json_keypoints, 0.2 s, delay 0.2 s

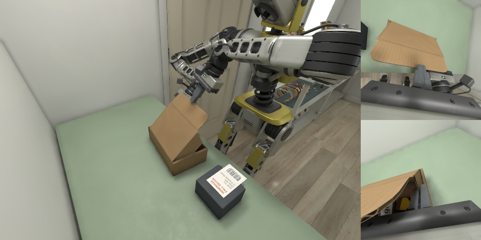R 435 -145 118, 81 -4 -59, -9 -100 -5, 2. L 384 -42 235, 37 -26 -89, -4 -97 26, 0. Base. Camera 745 424 580, -43 -67 -61, -85 53 1
{"right": {"points": [338.3, -140.5, 188.4, 436.1, -134.3, 118.2, 434.2, -156.6, 117.1]}, "left": {"points": [340.5, -11.4, 342.1, 383.9, -51.7, 237.3, 384.8, -32.4, 232.1]}, "base": [0.0, 0.0, 0.000]}

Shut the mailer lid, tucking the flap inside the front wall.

{"right": {"points": [337.8, -140.3, 188.9, 436.0, -122.7, 118.7, 432.5, -166.9, 116.7]}, "left": {"points": [338.0, -11.0, 337.9, 381.4, -51.3, 233.0, 382.2, -31.9, 227.9]}}
